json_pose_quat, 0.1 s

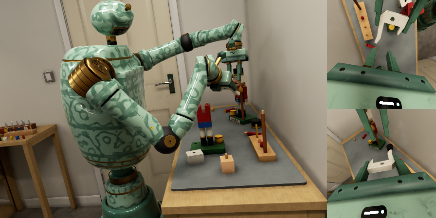R 489 86 1065, 35 77 -54, 89 -44 -6, 66. L 534 155 1089, -10 -23 -97, -91 42 0, 30. Base. Camera 425 -958 1255, -19 95 -23, 97 16 -15
{"right": {"position": [0.489, 0.086, 1.065], "rotation": [0.273, -0.753, -0.452, -0.394], "gripper": 0.066}, "left": {"position": [0.534, 0.155, 1.089], "rotation": [0.106, 0.533, -0.837, 0.069], "gripper": 0.030}, "base": [0.000, 0.000, 0.000]}

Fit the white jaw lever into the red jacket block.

{"right": {"position": [0.481, 0.064, 1.063], "rotation": [0.254, -0.834, -0.389, -0.299], "gripper": 0.056}, "left": {"rotation": [0.107, 0.533, -0.837, 0.069]}}
